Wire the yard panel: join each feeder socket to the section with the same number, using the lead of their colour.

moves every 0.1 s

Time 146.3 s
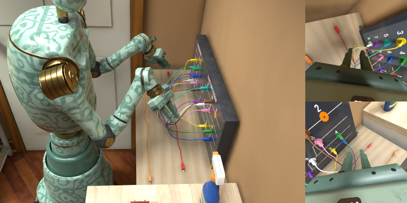C540 R533712468561567457443500418024e461719451 L529725585566574515568451446024e432723572

R497502496499503500500 Le498497526
R500500500 L501500501e498494534
R498502494500504500503 L497502501501497502503e499495526
R491511477501513500500e485505502 L485507503505489506500
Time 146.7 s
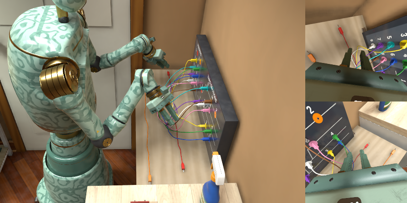C540 R533713466559567454439499420027e459720451 L528726586563575520572454448027e432721583

R483519461501521500500e476508503 L475511505509481510500
R478523455501525500500 L470513505512477513500
R477525455502526500500 L468514505512476514500
R476526457502527500500 L468514506512475514500
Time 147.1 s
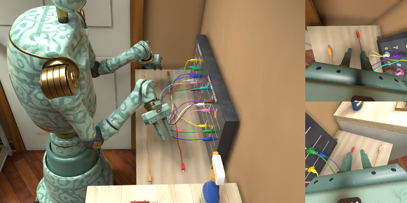C540 R524722449541568439417501444027e449723452 L517731588541579547590473467027e432723571

R475527459502528501500e479503511 L469515506512475514500
R475529461502528502500 L471516505512476514500
R476530464502527502500 L472517504510478513500
R479529470501521501500 L477517502508483510500
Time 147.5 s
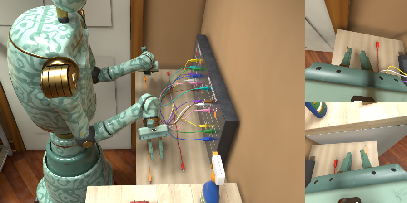C540 R514734432514570430402501481027e442724455 L505738591506574567600494497027e434723558

R483526477501514501500 L482517501505490506500
R488523485500507501500 L488515501502495503500
R493518492 L494512501
R497509497500500500500 L498507500500500500500
